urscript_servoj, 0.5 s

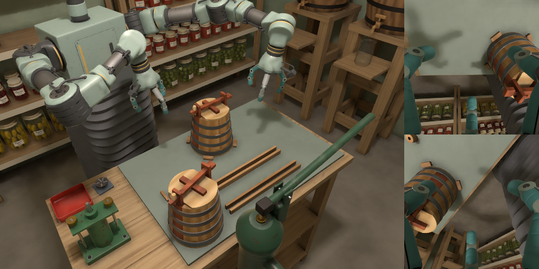R joints 92 13 -77 122 -127 115 78, 362 30 240, 8 15 -99, -99 13 -6, 110, tips 0 -63 147, 55 31 147, -54 31 147. L joints 107 34 -118 48 -97 112 -93, 604 358 237, -12 -11 -99, 41 -91 5, 110, tips 0 63 147, 55 -31 146, -55 -31 147. Torso joints 377. Base. Camera 1116 -499 856, -54 54 -65, 73 68 -4
servoj([1.6063, 0.2332, -1.3452, 2.1353, -2.2108, 2.0058, 1.3674]) # right
rq_move(58) # right
set_thumb([0.000, -0.063, 0.147]) # right
set_index([0.055, 0.031, 0.147]) # right
set_middle([-0.054, 0.031, 0.147]) # right
servoj([1.8664, 0.5992, -2.0597, 0.8344, -1.6881, 1.9583, -1.6301]) # left
rq_move(57) # left
set_thumb([0.000, 0.063, 0.147]) # left
set_index([0.055, -0.031, 0.146]) # left
set_middle([-0.055, -0.031, 0.147]) # left
set_torso([0.377])
set_base([0.000, 0.000, 0.0000])

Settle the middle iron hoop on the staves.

halt
